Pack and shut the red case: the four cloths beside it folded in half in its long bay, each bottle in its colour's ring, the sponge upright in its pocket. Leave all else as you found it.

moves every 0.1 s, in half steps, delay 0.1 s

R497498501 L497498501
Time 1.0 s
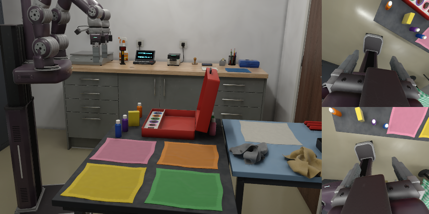C515 R421548638501600500516500401094e362454646 L419551704499600500515500401094e365458729

B502498499
B506493497
B511485493
B517476489
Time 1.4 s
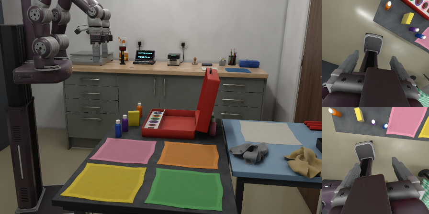C515 R422547636501600499515499401094e363454645 L420551703499600500515500401094e366458728

B523469486
B528462483
B532456480
L503500499 B535451478
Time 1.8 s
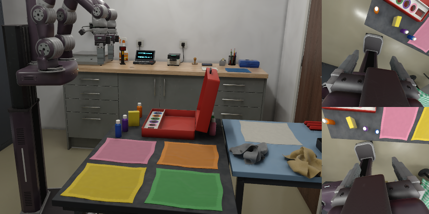C515 R433547617501600500510499400094e375454629 L435551684499600500510500400094e383458712

B538447477
B540444475
B542442474
B542442473
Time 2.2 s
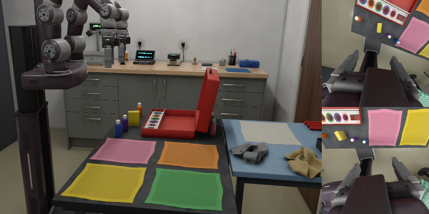C515 R445547593501600500504500400094e386454612 L451551660499600500503500400094e398458694

B542442474
B541443474
B539446476
B537450477
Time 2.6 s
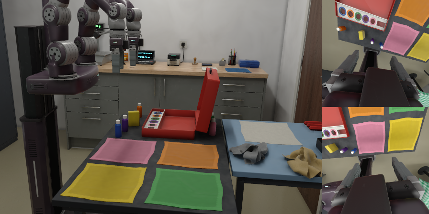C515 R458548563500600500496500400094e401454587 L469551629499600501496501400094e419458668

B533454480
B529459482
B524466485
B520474487
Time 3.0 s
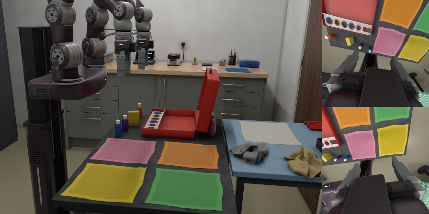C515 R467548538500600500490500401094e412454562 L482551603499600501490501401094e436458641

B514481491
B508489495
hold
hold
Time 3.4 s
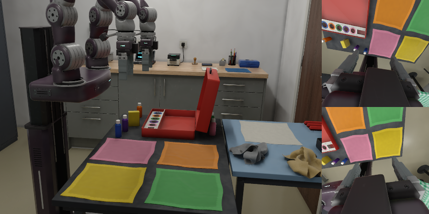C515 R469548531500600500488500401094e414454556 L485551595499600501488501401094e440458635

hold
hold
hold
hold
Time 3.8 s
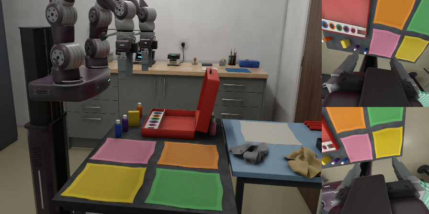C515 R469547532501600500488500401094e415454556 L485551596499600500488500401094e440458635

hold
hold
hold
R497502503500498500500 L497502503500502500500
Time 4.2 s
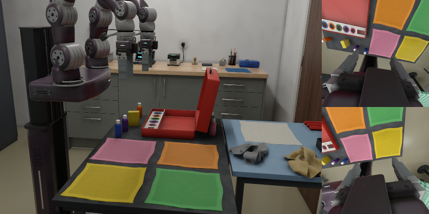C515 R469547531501600500488500401094e415454556 L485551596499600501488500401094e440458635

R497506503500496500500 L497506501500504500500
R498512506500490500500 L496512501500510500500
R497518509500486500495 L493518502500514500495
R494526511500482500500 L489526502500520500500
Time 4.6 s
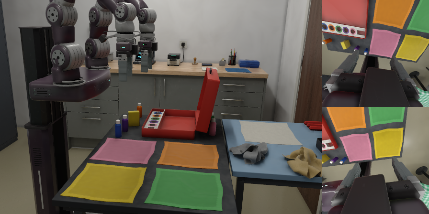C515 R469549532500600500493500400094e415454556 L484553596499600501483501401094e440458634

R491534514500476500493 L486532504500524500493
R492542516500470500500 L484538503500530500500
R492548518500466500496 L484544503498534499496
R492552518500464500500 L484550505498536499500
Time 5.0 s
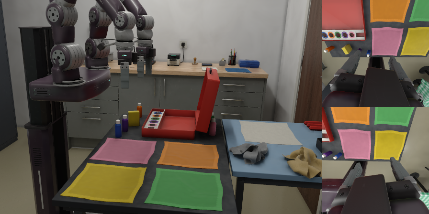C515 R467558535500600500512500401081e418455555 L482560596499600501465501406081e442459633

R489552520501464498497e531506490 L482552504500538500497
R489552520501462498500 L482552502500538500500
R489554520500462500496 L482552502500538500496
R491556520500462500500 L482552504499538497500
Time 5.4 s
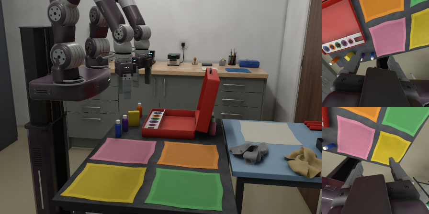C515 R466571539500600500541500409074e427457552 L478573597499600501438500421075e446462628

R491554520501462498496 L480552504499538497496
R491552520501462498500 L480552504500538500500
R489552520500462500496 L482550502500540500496
R489554520500464500500 L482550502500538500500
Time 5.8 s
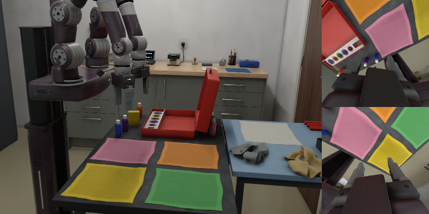C515 R464582543500600500565500424066e436462551 L474584597500600501419500442067e449467622

R491554520500464500496 L482552502498538499496
R491554520501462498500 L482552504498538499500
R491554520501462498496 L482552504500538500496
R489554520500462500500 L480550504500538500500
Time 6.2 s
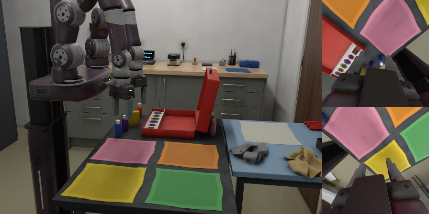C515 R462594546500600500583500444058e446469550 L471595598500600501406500466059e453473617

R489552520500462500496e534546505 L480552502498538499496e510520482
R489550520501464498500e533546507 L482550502498538499500e516536472
R489548520501466498500e542544506 L482548502501536498500e517536470
R492542516500468500500 L484540503501532498500e514532473
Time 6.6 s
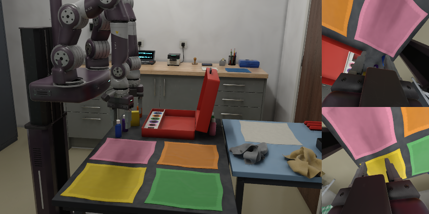C515 R461604550500600500594500465054e452477551 L468605598500600500400500490055e455479612

R491540514500472500496 L486536504500526500496
R494530511500478500500 L488528504500522500500
R495522509501484498500 L489522502498516499500
R496514507501490498500 L493514502498510499500
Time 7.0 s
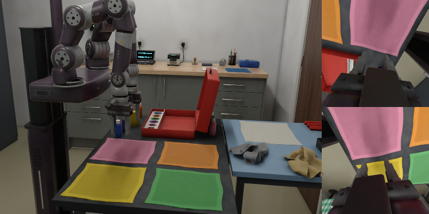C515 R460612552499600500599501483050e459485552 L465612598500600500400500509051e458485607

R496508505500494500500 L495508502500506500500
L497504501500504500500
hold
hold
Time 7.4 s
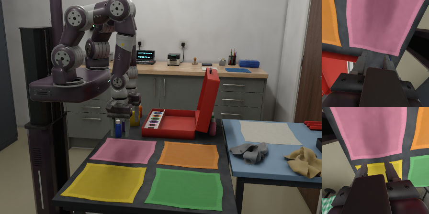C515 R459614553500600500599500487050e461487553 L465614598500600500401500513051e458487606

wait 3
R497498503 L497496503
hold
Le493498508
hold
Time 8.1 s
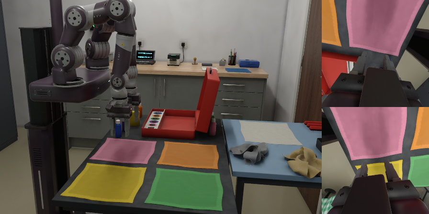C515 R459614553500600500599500487050e461487553 L465614599500600500401500513051e458487606

hold
R497508503 L497508501
R497520503 L497522503
R497538503 L497540503
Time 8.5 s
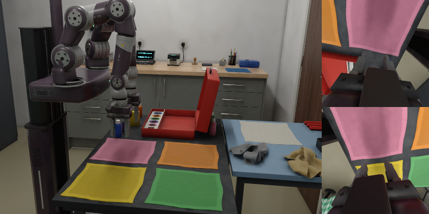C515 R459616553499600500599501487050e462489553 L464616599500600500401500513051e459489606

R497554503499498497500 L497554503e522552474
R494562504 L497562503
R494560504 L497562503
R496554505 L495556502
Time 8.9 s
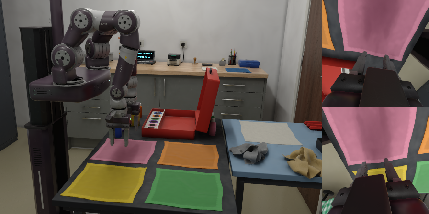C515 R459627554500600500599500488050e468499553 L464627599500600500401500513051e462498602

R494546504 L495548502
R497538503 L497538501
R497530503 L499530502
R499522502 L499524502
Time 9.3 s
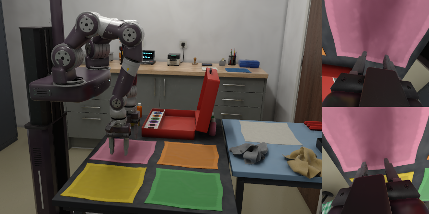C515 R458636554500600500599500488050e472510553 L464636599500600500401500513051e464508598

R499516502 L499518502
R497510501 L497510501
R497504501
L499500502
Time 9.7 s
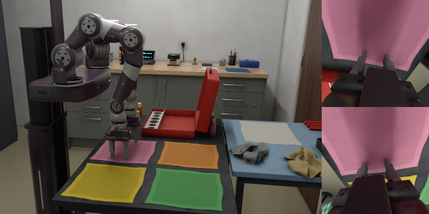C515 R458640554500600500599500488050e473515553 L464640599500600500401500513051e465513597

L499500502
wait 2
R499504502 L500502500
R497508501 L500506500
R497508501 L499508502
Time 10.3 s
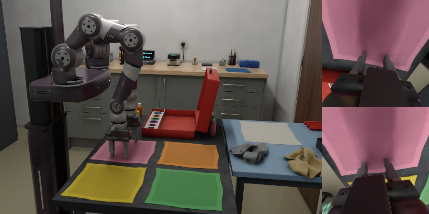C515 R458640554501600500599499488050e473515553 L464640599500600500401500513051e465513597

R497508501 L499508502
L499506502
hold
hold
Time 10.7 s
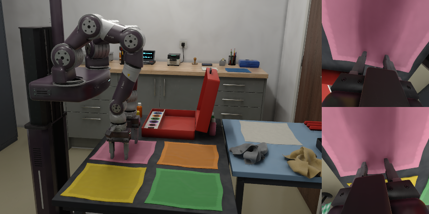C515 R458641554501600500599499488050e473516553 L464641599500600500401500513051e466514597

hold
R497504501500500500493 L499504502500500500493
R497502501500500500490 L499502502500500500490
hold
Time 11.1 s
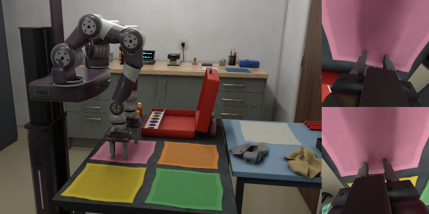C515 R458641554501600500599499488041e473516553 L464641599499600500401499513041e466514597

R500502500500500500497 L497502501501500498497
hold
hold
hold
